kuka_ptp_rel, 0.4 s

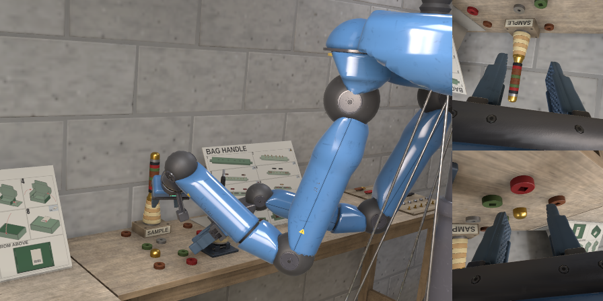R joints -45 15 87 -5 -56 6, 519 207 57, 55 46 -69, -64 76 0, 46. L joints 28 8 119 42 -92 -43, 552 301 189, 68 -39 -62, 50 87 0, 49. Torso joints 617. Base. Camera -514 1198 622, 68 -71 -20, -71 -70 8

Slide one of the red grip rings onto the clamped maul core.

R: PTP_REL {A1 0.12, A2 0.55, A3 -3.22, A4 -0.04, A5 2.65, A6 0.12}
L: PTP_REL {A1 0.00, A2 0.05, A3 -0.11, A4 0.00, A5 0.03, A6 -0.02}
